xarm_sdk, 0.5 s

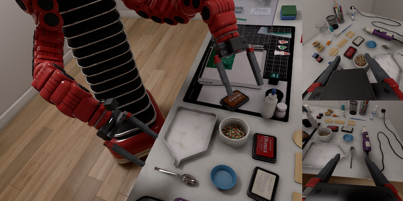R 746 24 128, 54 54 -65, 72 -70 1, 80. L 717 346 178, 75 -7 -66, -9 -100 0, 80. Camera 1073 23 646, -68 10 -72, 34 92 -19
right.set_servo_cartesian([745.6, 24.1, 127.6, 179.5, -49.7, 46.0])
right.set_gripper_position(850)
left.set_servo_cartesian([717.1, 346.0, 178.1, -179.9, -48.5, -5.2])
left.set_gripper_position(850)

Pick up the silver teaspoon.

right.set_servo_cartesian([745.4, 23.8, 69.7, 179.5, -49.7, 46.1])
left.set_servo_cartesian([717.4, 345.9, 120.2, -179.9, -48.5, -5.3])
